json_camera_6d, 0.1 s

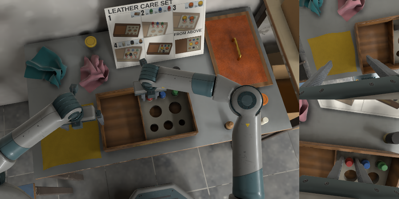R 0 -11 1287, -1 29 96, 99 -16 6, 42. L -257 99 1150, -1 30 95, 99 -16 6, 128. Base. Camera 1264, 1 -30 -95
{"right": {"position": [0.000, -0.011, 1.287], "rotation": [-0.166, -0.943, 0.287, 0.986, -0.156, 0.055], "gripper": 0.042}, "left": {"position": [-0.257, 0.099, 1.150], "rotation": [-0.166, -0.942, 0.293, 0.986, -0.156, 0.057], "gripper": 0.128}, "base": [0.000, 0.000, 0.000]}

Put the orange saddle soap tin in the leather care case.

{"right": {"position": [0.000, -0.014, 1.276], "rotation": [-0.166, -0.944, 0.286, 0.986, -0.156, 0.057], "gripper": 0.042}, "left": {"position": [-0.258, 0.099, 1.151], "rotation": [-0.166, -0.942, 0.292, 0.986, -0.156, 0.058], "gripper": 0.128}, "base": [0.000, 0.000, 0.000]}
